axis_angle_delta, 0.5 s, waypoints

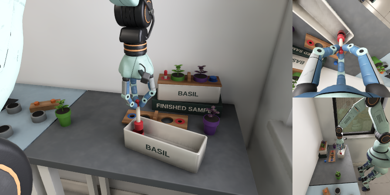R 429 -50 949, 0 0 -100, 0 100 0, 7, tips 0 -12 146, 10 5 146, -10 5 146. Base. Camera -95 -202 1261, 86 20 -48, 23 -97 -1

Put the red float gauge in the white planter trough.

position: -0.1 0.1 -1.5; rotation: 0.94 -0.33 0.00 0.8; gripper: 0.0; thumb: 0.0 1.0 -0.5; index: -1.3 -0.7 -0.8; middle: 1.3 -0.7 -0.8
